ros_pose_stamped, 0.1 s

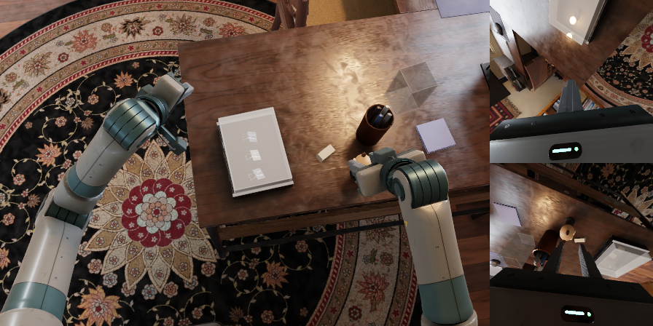R 772 25 134, 30 35 -89, -83 55 -7, 38. L 665 436 178, 67 18 -72, -74 17 -65, 0. Camera 363 42 1069, 26 20 -95, 59 -81 -1
right_pose: {position: {x: 0.7718, y: 0.0249, z: 0.1341}, orientation: {x: -0.468, y: 0.851, z: 0.083, w: 0.223}}
right_gripper: {position: 0.0380}
left_pose: {position: {x: 0.6653, y: 0.4358, z: 0.1778}, orientation: {x: -0.620, y: 0.690, z: -0.170, w: 0.332}}
left_gripper: {position: 0.0000}

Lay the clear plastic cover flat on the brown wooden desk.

right_pose: {position: {x: 0.7467, y: 0.0437, z: 0.1378}, orientation: {x: -0.549, y: 0.809, z: 0.032, w: 0.209}}
right_gripper: {position: 0.0097}
left_pose: {position: {x: 0.6743, y: 0.4295, z: 0.1682}, orientation: {x: -0.673, y: 0.662, z: -0.184, w: 0.273}}
